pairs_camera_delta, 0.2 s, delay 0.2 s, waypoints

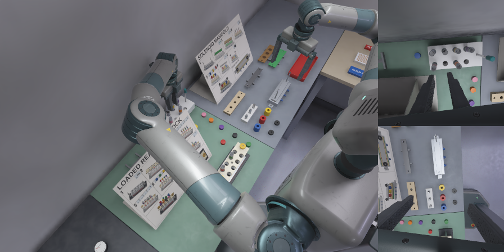R 418 -248 1060, 1 53 85, 66 64 -41, 128. L -75 -96 1134, 3 53 85, 52 -73 44, 30. Base. Camera 1095, -1 -53 -85

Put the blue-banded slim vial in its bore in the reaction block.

R: position x=+0 y=+0 z=+0 rotation rx=-0.1 ry=+0.0 rz=+0.0 | L: position x=-54 y=+14 z=+43 rotation rx=+0.7 ry=+1.0 rz=+3.0 | base forward=+1 left=+0 turn_left=+0.0
